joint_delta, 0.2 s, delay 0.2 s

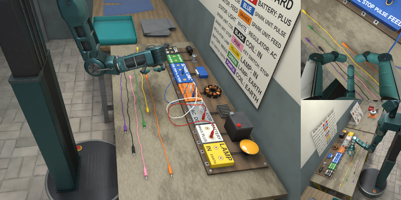R joints 10 5 104 71 -109 98, 399 108 100, 3 44 -90, 11 -89 -44, 23, tips 0 -20 136, 17 10 136, -17 10 136. Torso joints 746. Base. Camera 233 -894 755, 13 75 -65, 99 -14 3

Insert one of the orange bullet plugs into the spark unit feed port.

R485471368537594421499t500500500i500500500m500500500
